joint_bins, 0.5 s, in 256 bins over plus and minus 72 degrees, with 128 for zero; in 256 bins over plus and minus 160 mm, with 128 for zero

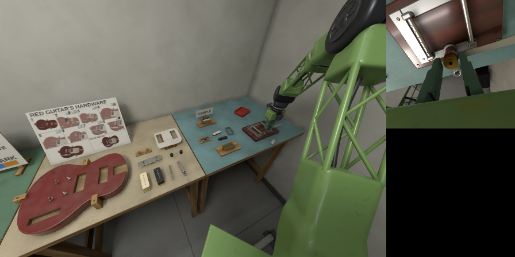R joints -3 34 104 0 41 139, 825 44 72, 0 0 -100, 70 -72 0, 32. Torso joints 555. Base. Camera 17 230 635, 69 31 -65, 41 -91 0

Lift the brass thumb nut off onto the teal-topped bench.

128 128 128 128 128 130 0 128 128 128 128
